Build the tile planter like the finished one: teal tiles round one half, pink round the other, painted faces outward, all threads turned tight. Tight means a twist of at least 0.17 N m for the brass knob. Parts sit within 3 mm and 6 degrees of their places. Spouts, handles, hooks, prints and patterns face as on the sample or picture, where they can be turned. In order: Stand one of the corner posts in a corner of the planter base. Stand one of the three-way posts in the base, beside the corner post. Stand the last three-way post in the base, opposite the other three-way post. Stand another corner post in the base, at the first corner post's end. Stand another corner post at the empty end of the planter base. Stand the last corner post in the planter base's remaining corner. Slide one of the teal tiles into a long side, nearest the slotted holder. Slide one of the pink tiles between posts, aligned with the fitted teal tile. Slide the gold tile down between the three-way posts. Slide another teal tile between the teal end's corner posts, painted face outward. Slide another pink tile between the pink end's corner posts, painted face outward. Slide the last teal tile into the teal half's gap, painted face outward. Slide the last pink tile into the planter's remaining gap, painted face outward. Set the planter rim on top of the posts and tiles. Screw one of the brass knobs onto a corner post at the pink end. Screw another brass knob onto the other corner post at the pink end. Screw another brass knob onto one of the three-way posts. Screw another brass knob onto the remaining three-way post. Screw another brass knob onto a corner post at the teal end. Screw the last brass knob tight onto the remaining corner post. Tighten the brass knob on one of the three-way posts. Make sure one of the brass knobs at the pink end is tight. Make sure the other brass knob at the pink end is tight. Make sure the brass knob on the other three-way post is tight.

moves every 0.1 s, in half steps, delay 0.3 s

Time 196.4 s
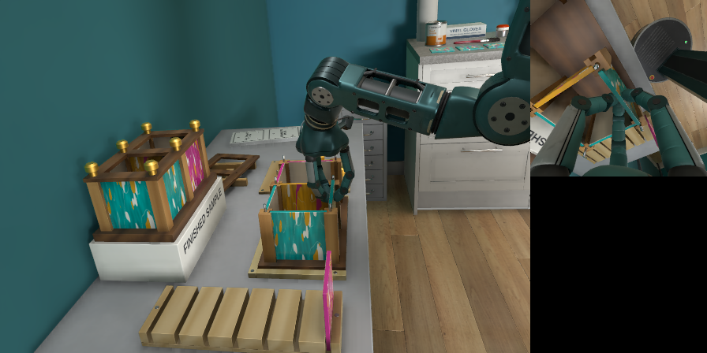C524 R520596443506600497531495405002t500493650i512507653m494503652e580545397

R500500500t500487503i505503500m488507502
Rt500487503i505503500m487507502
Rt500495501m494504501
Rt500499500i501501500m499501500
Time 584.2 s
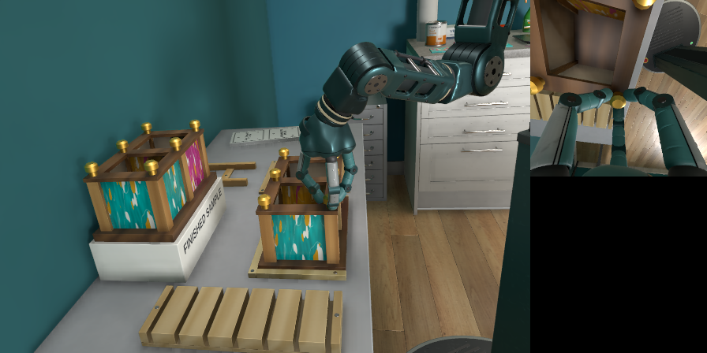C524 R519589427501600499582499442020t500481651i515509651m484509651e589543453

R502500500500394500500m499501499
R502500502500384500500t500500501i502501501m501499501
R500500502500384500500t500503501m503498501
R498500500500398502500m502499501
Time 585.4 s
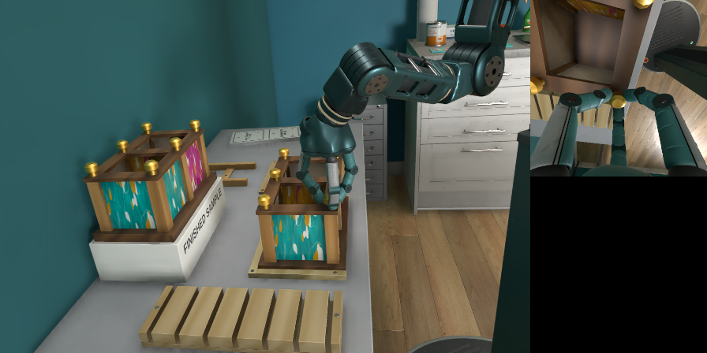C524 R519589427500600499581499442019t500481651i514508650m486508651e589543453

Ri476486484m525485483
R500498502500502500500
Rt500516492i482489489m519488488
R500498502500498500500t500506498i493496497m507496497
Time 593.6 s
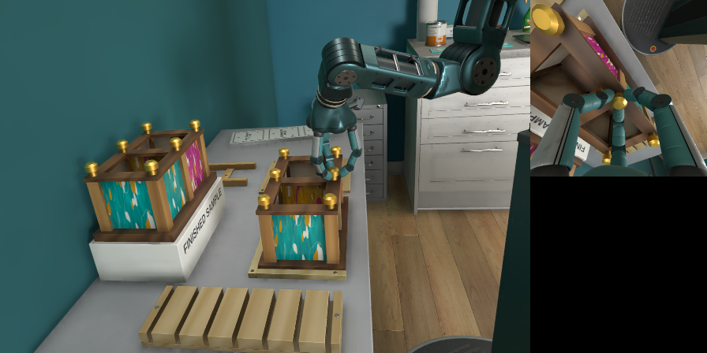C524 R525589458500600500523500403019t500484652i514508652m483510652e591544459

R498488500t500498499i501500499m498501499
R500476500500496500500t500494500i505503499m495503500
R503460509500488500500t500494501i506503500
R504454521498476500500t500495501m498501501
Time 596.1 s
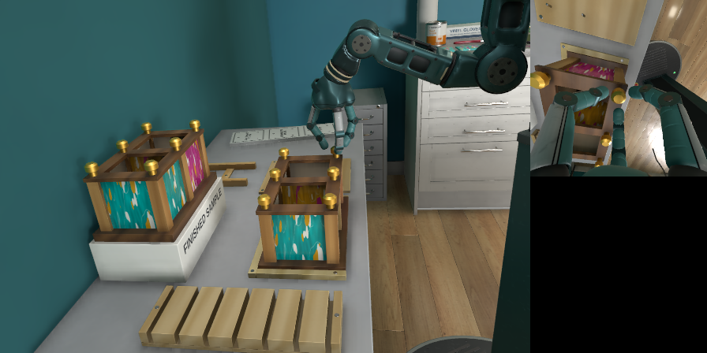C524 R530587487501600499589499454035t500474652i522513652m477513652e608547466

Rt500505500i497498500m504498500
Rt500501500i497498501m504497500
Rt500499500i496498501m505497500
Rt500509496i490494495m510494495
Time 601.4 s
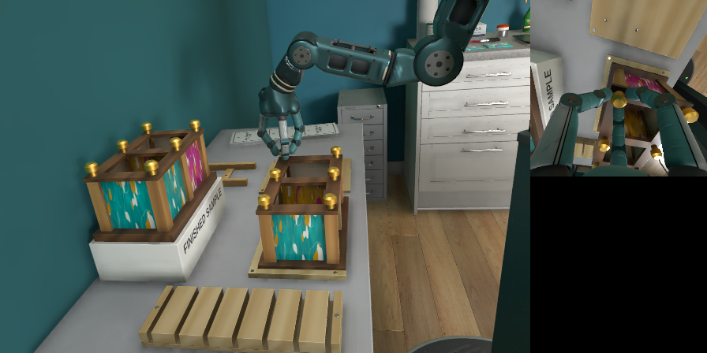C524 R500589493500600500590500456023t500480653i518510652m484509653e580541472

R500502500500588498500t500524487i473484481m528484479
R500500500500610498500m527484480
R502500500500618500500m526485481
R502498502500620500500i475485483m525485482
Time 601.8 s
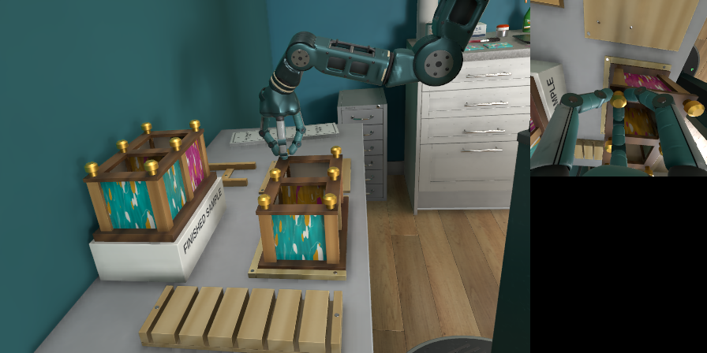C524 R500589493500600500579500438019t500481652i516509651m486508652e579541471

R502498500500620500500
R502498500500618500500
R504498501500610498500
R504498501500572498500
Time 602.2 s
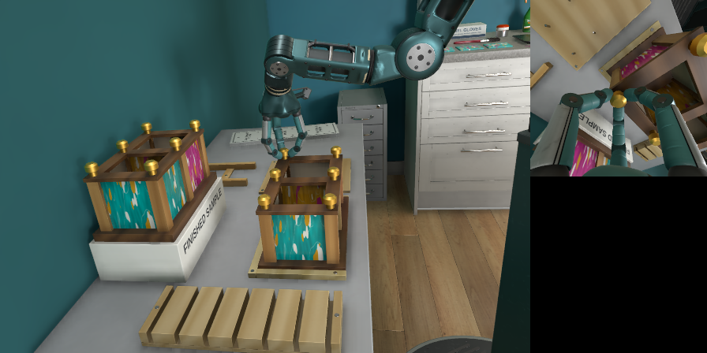C524 R500589493500600499509499400018t500482652i516509651m486508651e569537469

R502498498500532498500
hold
hold
R504498501498500500500t500517491i480488488m519488488
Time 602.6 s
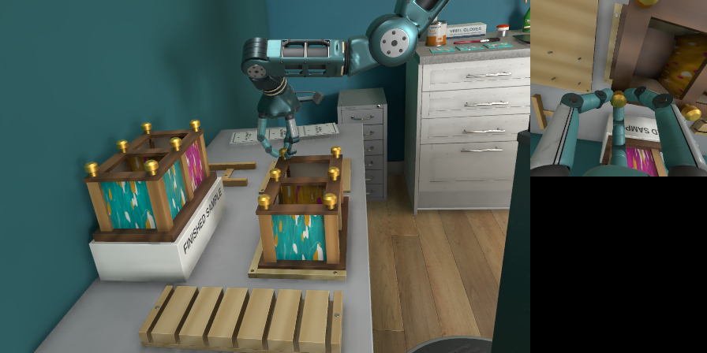C524 R500589493500600500451500413018t500482652i516509651m486508651e558529471

R504498499498496500500t500506498i493496497m507496497
R504500499500494502500t500499500i501500500m499500500
R504500501500492502500t500499500
R502500500500488500500t500499500i502501500m499500500
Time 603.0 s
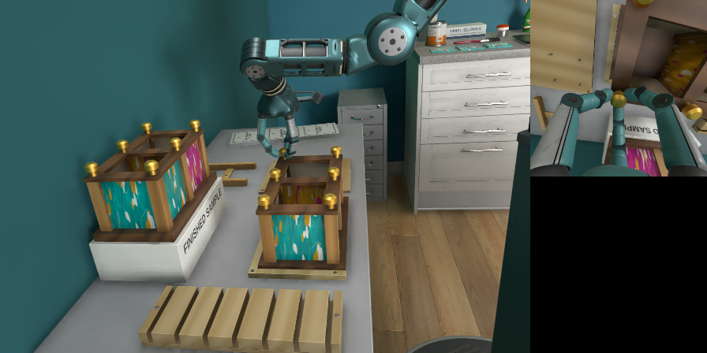C524 R500589493500600500450500413019t500482652i516509651m486508651e557528471

R500498500498484500500t500498499m499500499
R500488500498488500500t500495499i505503500m496502499
R500474500500492500500t500495500m494503500
R499460496500484500500
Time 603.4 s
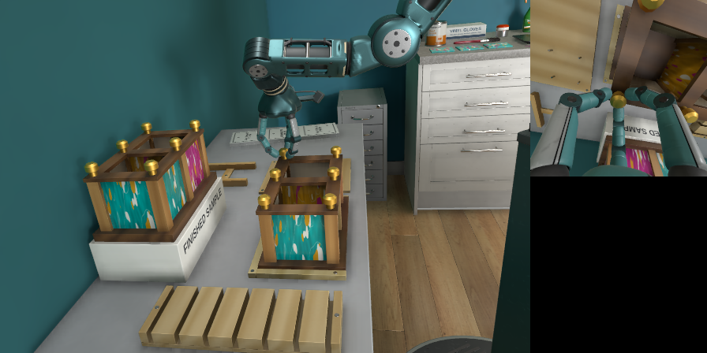C524 R500589493500600500457500410024t500479653i517510652m483510652e558529471

R498456487498468500500i502501501
R496468477498450500500
R494482468498436500500
R492492464498428500500
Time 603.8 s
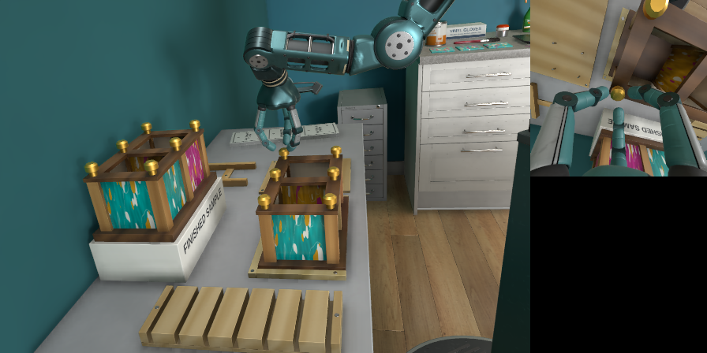C524 R500583493500600499467499406034t500474652i522513652m478513652e560530470

R491496462498426502500
R491500458498426502500
R492500456498426500500
R492500456500426500500
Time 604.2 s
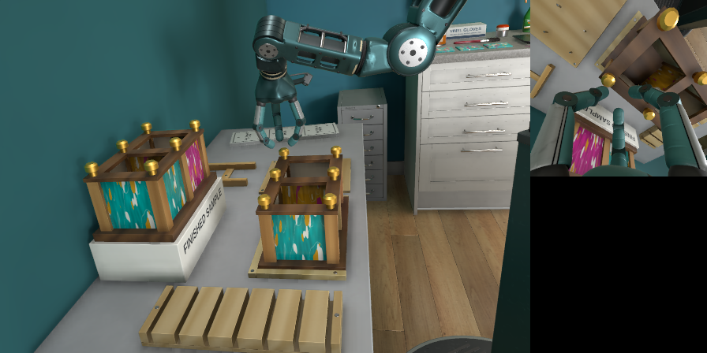C524 R499579486501600498512498401035t500474652i523513653m477513652e564534467

R492502456500426502500
R492504456498426502500
R492506456500428502500
R492508454499430504500
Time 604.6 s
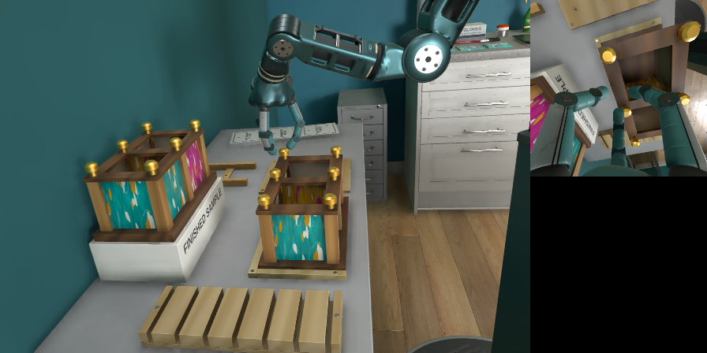C524 R497579477502600498561498421036t500474652i523513653m477513652e570537465

R492514454502434502500
R494514464502450502500
R496512477502468502500
R500508490500484502500
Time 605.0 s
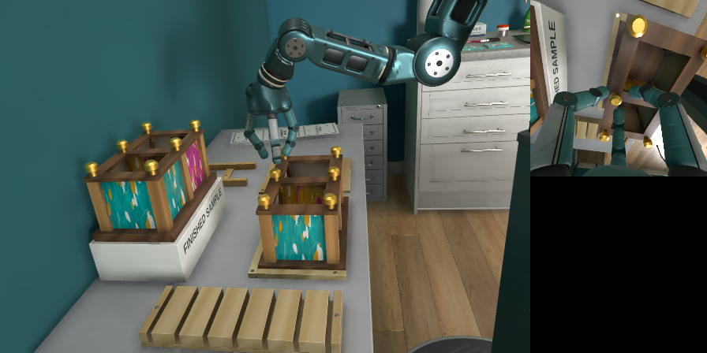C524 R495581467501600499592499461036t500474652i523513653m477513652e574539464

hold
hold
hold
hold
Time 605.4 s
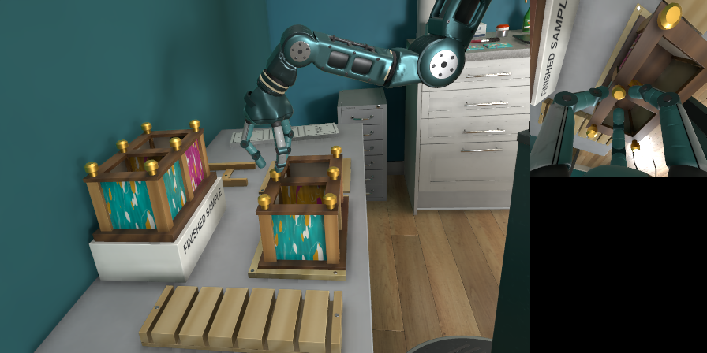C524 R494583463500600500598500481036t500474652i523513653m477513652e576540463

R500504500
R500510500
R500520500
R500526500498502500500t500502500i497498500m501499500
R500524500t500505500i495497500m503498500
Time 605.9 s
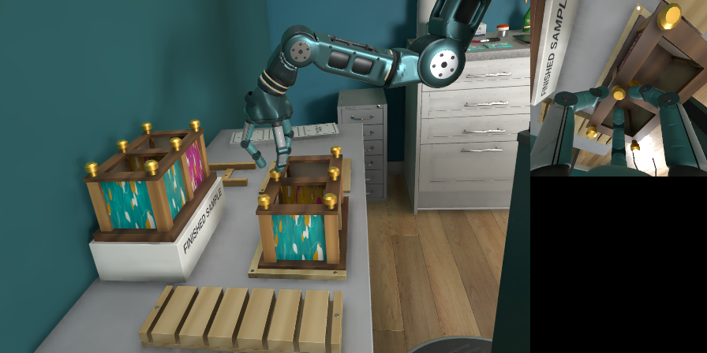C524 R494583463500600500598500481036t500474652i523513653m477513652e576540463

R500516500
Rt500505500i495497499m503498500
R500502500t500505500i495497499m503498500
Rt500505500i495497500m503498500
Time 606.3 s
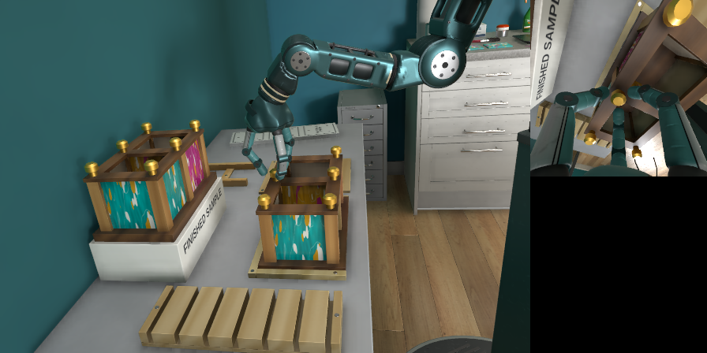C524 R494588463500600499598500480032t500476652i520512653m478513652e577540464

Rt500499500i501500500m503498500
Rm504498501
Rt500503499i497498499m501500500
R500500500500506500500t500511496i487493494m509495495
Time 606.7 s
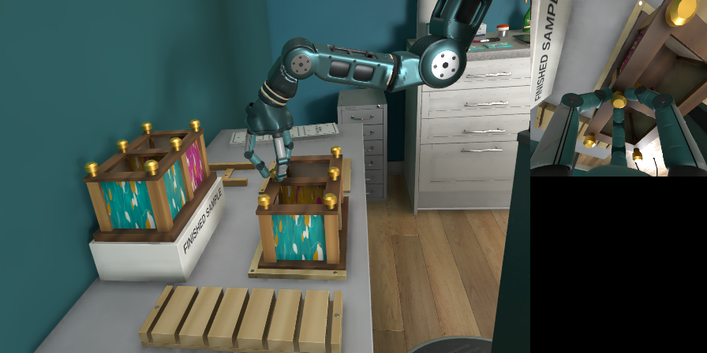C524 R494589463500600499598500480023t500481653i516510653m482510652e577540464

R500500500500544500500t500514495i483490492m513493492
R500500500500588498500t500515493i482490490m516491491
R500500498502610498500t500516492i480489488m518489489
R500500498502616500500t500518491i477487486m521488487
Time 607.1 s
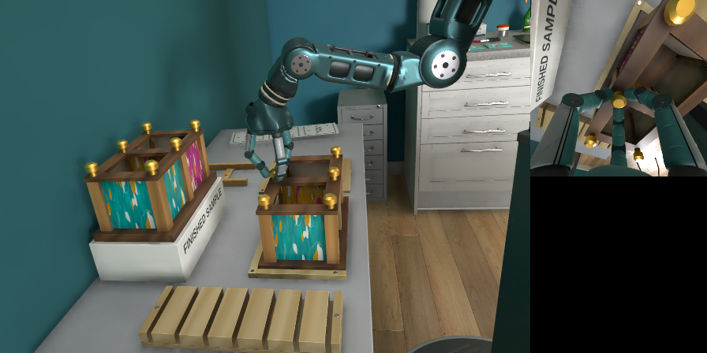C524 R494589463500600499597500476020t500482653i516509653m484509652e577540463

R498500498502618500500t500520490i475486484m524486485
R498498498500618500500t500522488i473485481m526485483
R498498498500618500500t500523487i472484480m527484481
R498498500500610500500i471484480
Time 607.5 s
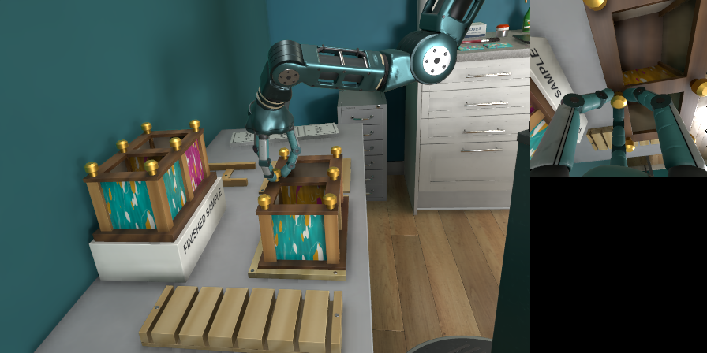C524 R495589463500600499554499416019t500483652i515508652m484509652e570537459

R498498500500572498500i472484480
R498498500500532498500
R498498500
Ri471484480m526485482
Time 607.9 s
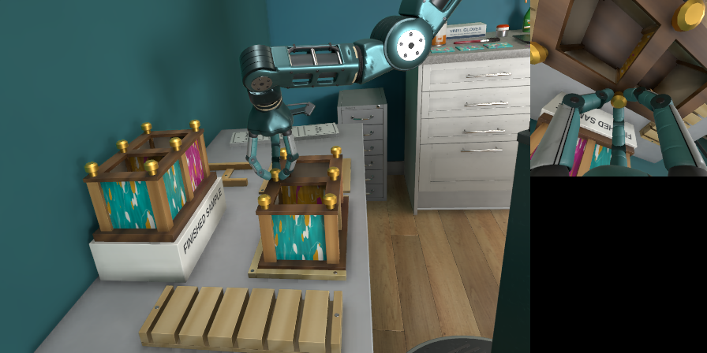C524 R495589463500600500480500402018t500483652i515509652m484509652e558529457

Rt500518491i477488486m520488488
R498498500500500500500t500506497i492496496m507496496
R498498500500498500500t500499500i501500500m500500501
R496500499498496500500t500498500m499500500
R498498500498494500500t500498500i501501500m499501500
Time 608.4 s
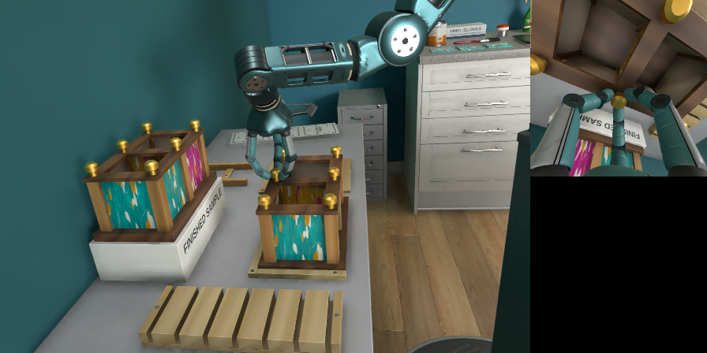C524 R495589463500600500475500403018t500483652i515508652m484509652e555526456

R500486500t500498499i501501499m498501499
R500472500500496500500t500495500i505503500m495503500
R508454499500484500500t500494500i506504499
R520442500500468500500t500497501i504502500m498501501
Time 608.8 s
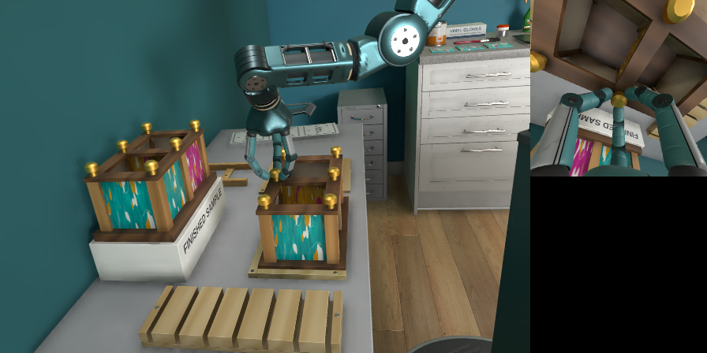C524 R494589463500600500478500403024t500480653i517510653m482510652e555527457

R541442499500448500500t500494500i506503500m495503500
R555450502500434500500t500492500i507504500m493504500
R564456504500428498500
R562458503500432498500
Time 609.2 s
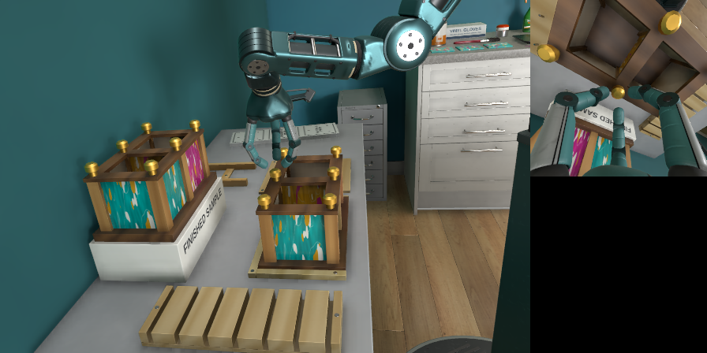C524 R496580463500600500489500401034t500475652i522513652m478513652e559530457

R549470501500448500500
R531482499500468500500
R514492501500486500500
hold
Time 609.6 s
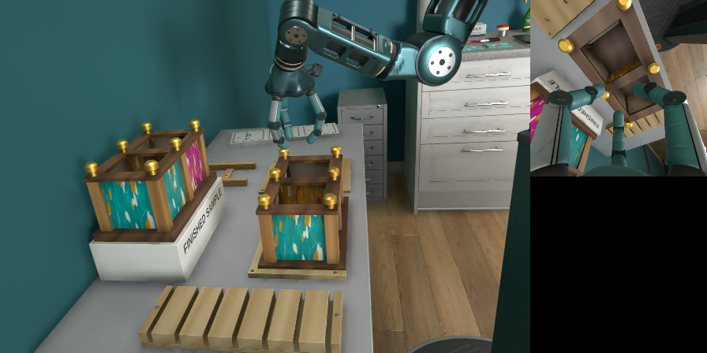C524 R508570464500600500536500407049t500467652i529517652m472516652e573538458

R500500500
hold
hold
R500500500
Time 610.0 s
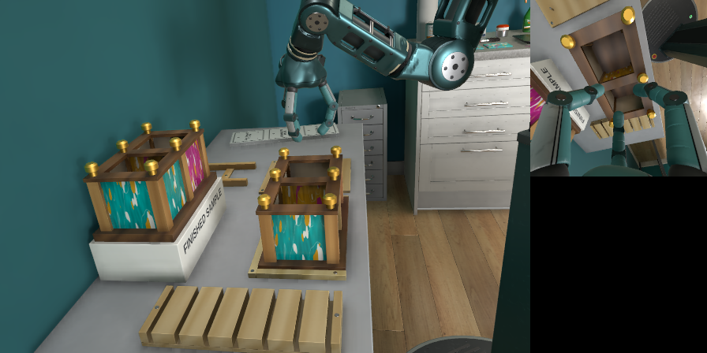C524 R512568464500600500550500413050t500467652i529517652m471517652e578541459

hold
hold
hold
hold
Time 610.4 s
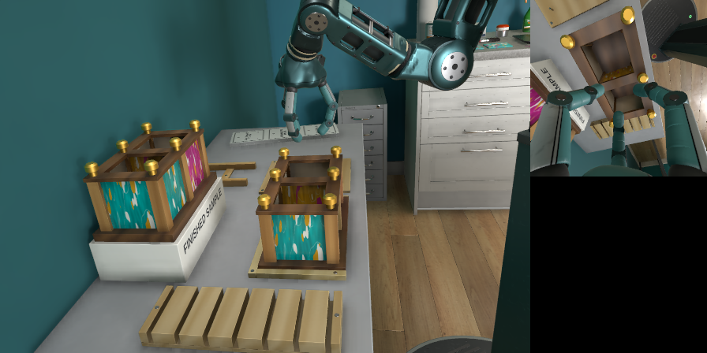C524 R512568464500600500549500413050t500467652i529517652m471517652e578540459

hold
hold
hold
hold
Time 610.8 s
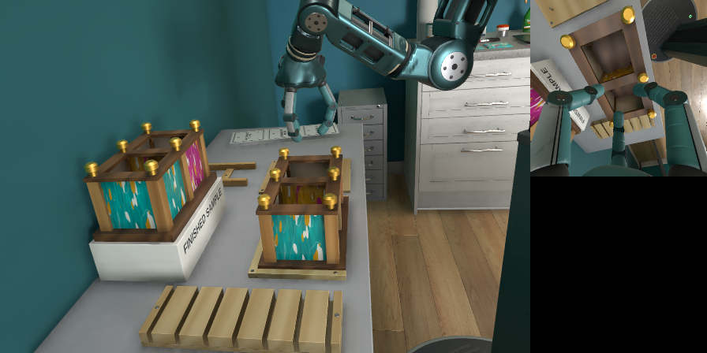C524 R512568464500600500549500413050t500467652i529517652m471517652e578540459

done
